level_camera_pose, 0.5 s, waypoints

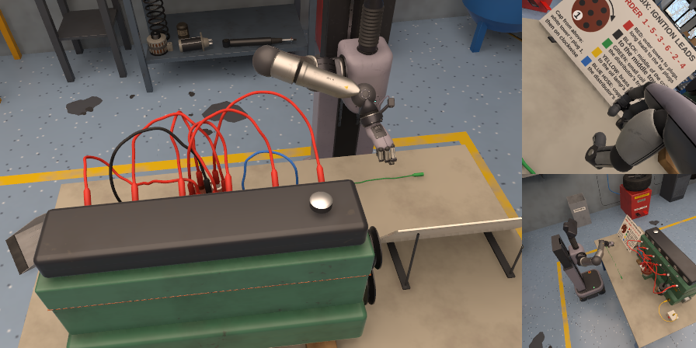R 329 978 979, 17 98 -12, 27 -16 -95, 15, tips 14 20 91, 14 59 92, 5 37 62, -8 34 55. Base. Camera 1102, -3 72 69, 100 4 0
R582744495517598488527484405015t500500500i500500500m500500500r500500500 B500500500

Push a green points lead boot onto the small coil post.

R606766506536593504511500401016r500500499
